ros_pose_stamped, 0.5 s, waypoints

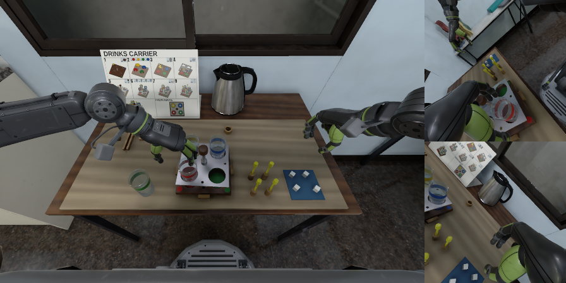R 391 -293 214, 0 0 -100, 97 25 0, 40, tips 15 19 124, 24 74 125, 6 75 125, -10 40 66, -21 39 60. L 354 103 176, 2 0 -100, 0 100 0, 72, tips 15 -3 124, 24 -90 125, 6 -90 126, -10 -41 66, -21 -39 60. Base. Head 0 52. Camera 97 -2 586, 62 0 -78, 0 -100 0
right_pose: {position: {x: 0.3906, y: -0.2931, z: 0.2143}, orientation: {x: 0.612, y: 0.791, z: 0.002, w: 0.001}}
right_gripper: {position: 0.0400}
right_thumb: {thumb_x: 0.0149, thumb_y: 0.0192, thumb_z: 0.1240}
right_index: {index_x: 0.0241, index_y: 0.0738, index_z: 0.1251}
right_middle: {middle_x: 0.0059, middle_y: 0.0746, middle_z: 0.1253}
right_ring: {ring_x: -0.0098, ring_y: 0.0401, ring_z: 0.0658}
right_little: {little_x: -0.0211, little_y: 0.0388, little_z: 0.0596}
left_pose: {position: {x: 0.3544, y: 0.1032, z: 0.1765}, orientation: {x: -0.001, y: 1.000, z: 0.001, w: 0.010}}
left_gripper: {position: 0.0718}
left_thumb: {thumb_x: 0.0146, thumb_y: -0.0034, thumb_z: 0.1244}
left_index: {index_x: 0.0238, index_y: -0.0902, index_z: 0.1254}
left_middle: {middle_x: 0.0063, middle_y: -0.0902, middle_z: 0.1256}
left_ring: {ring_x: -0.0098, ring_y: -0.0406, ring_z: 0.0657}
left_little: {little_x: -0.0210, little_y: -0.0394, little_z: 0.0596}
base: {forward: 0.0000, left: 0.0000, turn_left: 0.000}
head: {pan: -0.001, tilt: 0.900}

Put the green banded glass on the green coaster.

right_pose: {position: {x: 0.3898, y: -0.2920, z: 0.2150}, orientation: {x: 0.612, y: 0.791, z: 0.002, w: 0.002}}
right_gripper: {position: 0.0402}
right_thumb: {thumb_x: 0.0148, thumb_y: 0.0191, thumb_z: 0.1238}
right_index: {index_x: 0.0242, index_y: 0.0738, index_z: 0.1251}
right_middle: {middle_x: 0.0063, middle_y: 0.0746, middle_z: 0.1246}
right_ring: {ring_x: -0.0099, ring_y: 0.0402, ring_z: 0.0653}
right_little: {little_x: -0.0213, little_y: 0.0392, little_z: 0.0592}
left_pose: {position: {x: 0.3300, y: 0.2261, z: 0.1465}, orientation: {x: -0.001, y: 1.000, z: -0.001, w: 0.002}}
left_gripper: {position: 0.0723}
left_thumb: {thumb_x: 0.0146, thumb_y: -0.0030, thumb_z: 0.1244}
left_index: {index_x: 0.0238, index_y: -0.0904, index_z: 0.1253}
left_middle: {middle_x: 0.0063, middle_y: -0.0904, middle_z: 0.1256}
left_ring: {ring_x: -0.0098, ring_y: -0.0406, ring_z: 0.0653}
left_little: {little_x: -0.0216, little_y: -0.0393, little_z: 0.0598}
